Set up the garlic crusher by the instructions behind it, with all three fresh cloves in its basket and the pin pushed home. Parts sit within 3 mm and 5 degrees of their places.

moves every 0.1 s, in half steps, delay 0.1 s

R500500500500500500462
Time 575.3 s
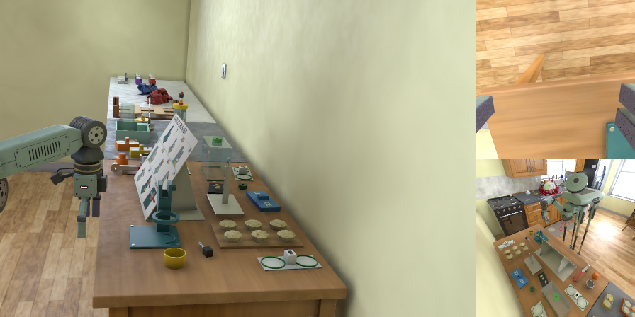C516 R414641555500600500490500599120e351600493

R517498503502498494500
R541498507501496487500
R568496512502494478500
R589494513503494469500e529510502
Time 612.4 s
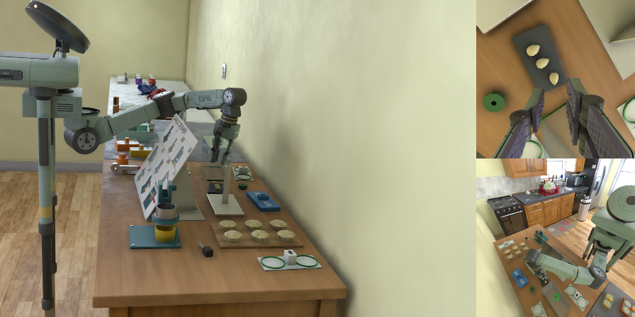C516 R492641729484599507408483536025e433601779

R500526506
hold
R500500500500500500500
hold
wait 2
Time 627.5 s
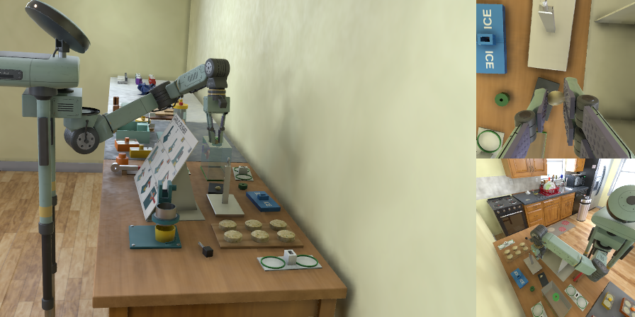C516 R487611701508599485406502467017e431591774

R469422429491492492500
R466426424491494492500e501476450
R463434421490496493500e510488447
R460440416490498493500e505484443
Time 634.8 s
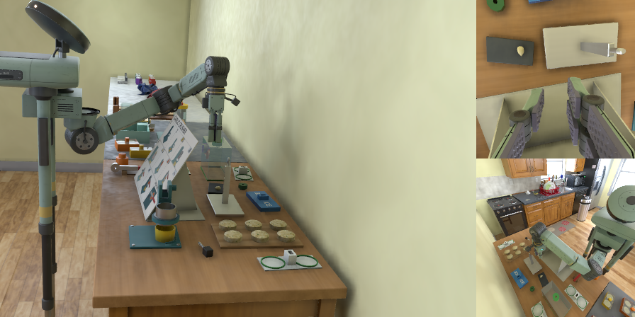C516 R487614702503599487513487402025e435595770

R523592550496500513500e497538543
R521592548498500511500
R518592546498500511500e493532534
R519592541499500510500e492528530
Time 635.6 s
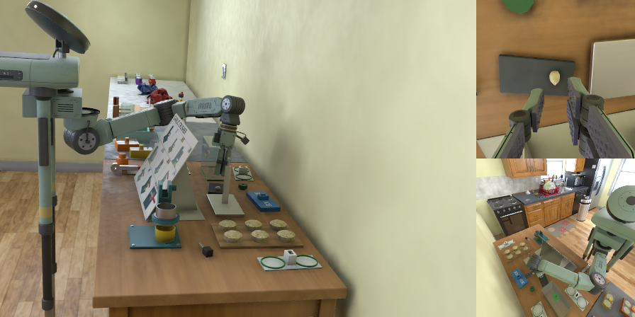C516 R494647718490598484515486402025e434610784

hold
hold
hold
R500528494501502499500
R498556490505504497500
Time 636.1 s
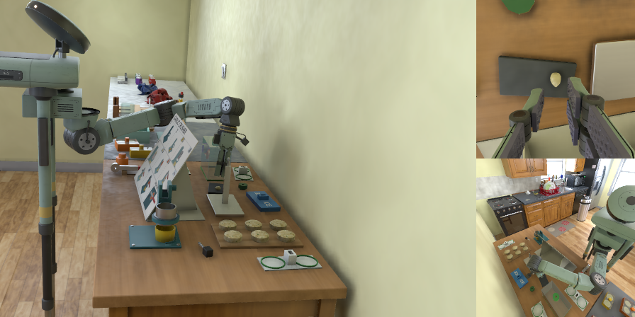C516 R494648718490598484515486402025e434611784

R498566490505504497500
R497552492
R498528496
R499510499
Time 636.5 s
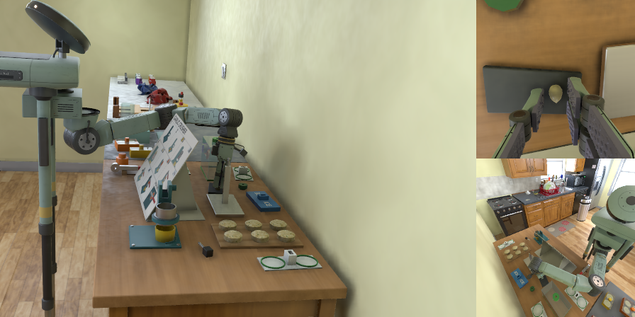C516 R494660716491599487513488401025e434615785

hold
R500500500500500500487
hold
hold
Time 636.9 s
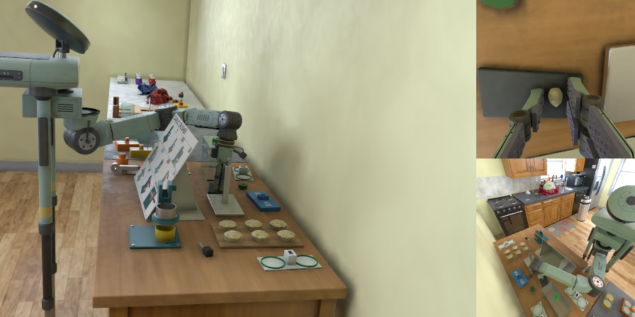C516 R494661716491599487513488401025e434616785

hold
hold
R500500500500500500496
hold
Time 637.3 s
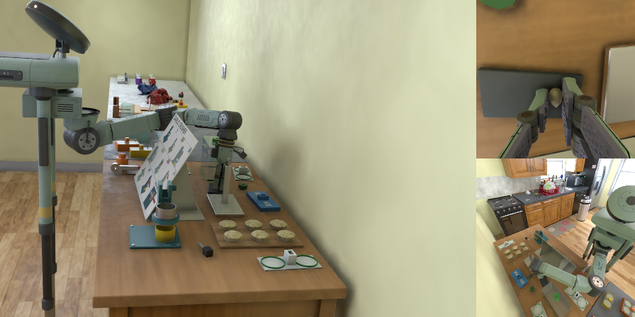C516 R494661716491599487513488401014e434616785

hold
R499472499
R497440497500500497500
R494412492498502493500
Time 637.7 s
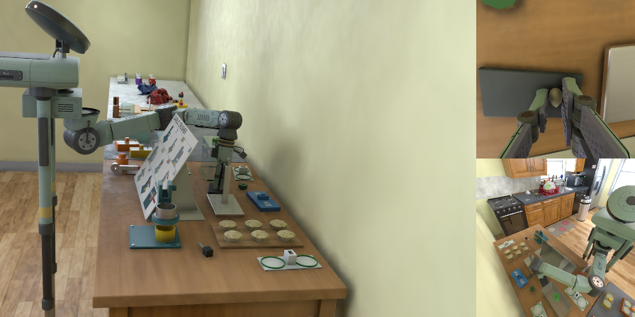C516 R494659716491599487513488401013e434615785

R492398488498502490500
R491394484497502489500
R487392478495502488500
R484394475495502488500
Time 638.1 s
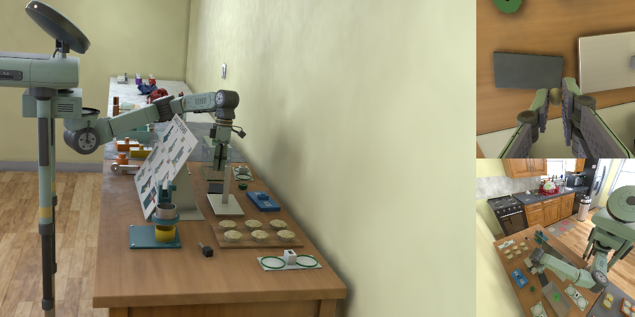C516 R492639714498599486511486402013e432605783

R484396475495502488500
R481400467495504488500
R478402459496506486500
R472410448496508486500e495462469
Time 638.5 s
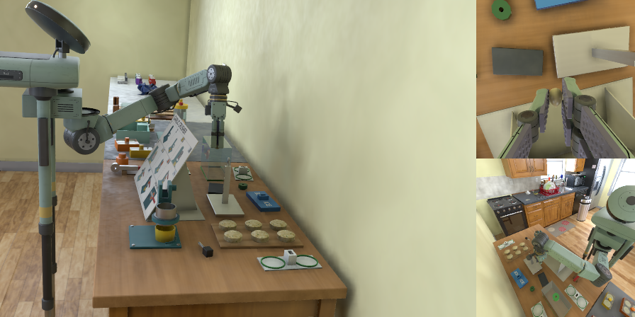C516 R489617708507598482507481402013e429594780

R465414440497510489500e498462460
R462428434500512492500
R459434423501514493500
R456444418501516493500e515482435
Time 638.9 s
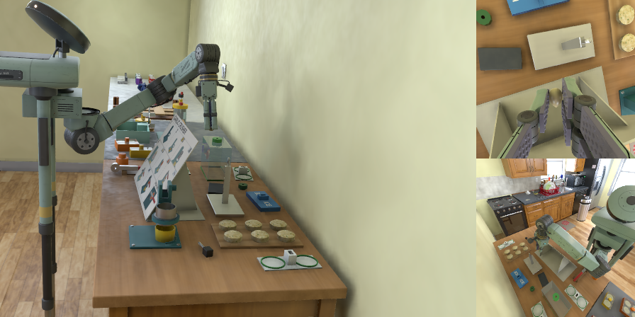C516 R482598696514597480498480402013e428585772

R454450413503518494500e517488427
R455464409501518496500e511484424
R458472406503518497500e508486422
R462482399503522497500e511494413
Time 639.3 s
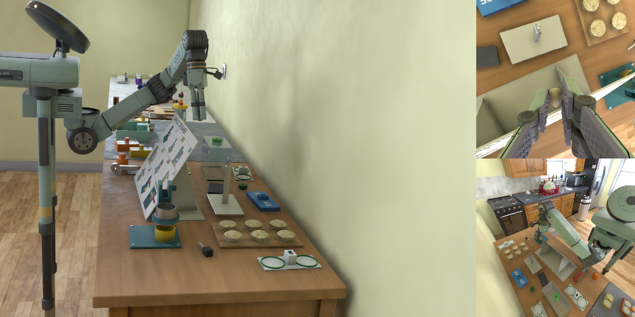C516 R472588678515597479486481403013e430581757

R467496396501522499500e511502413
R474510397500522500500e508506416
R479520395500522500500e505510416
R484530395500522500500e502516416
